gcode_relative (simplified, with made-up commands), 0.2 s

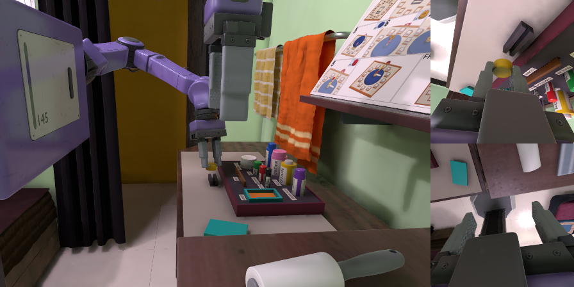R 390 -167 297, 0 0 -100, 0 -100 0, 94. L 431 239 84, 10 -32 -94, 95 32 0, 30. Base. Camera 331 -499 333, 14 96 -25, 99 -14 4

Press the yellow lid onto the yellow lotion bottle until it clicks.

T2 G91 G1 X35.4 Y-7.5 Z14.1 A-0.1 B0.0 C7.6 S0.0
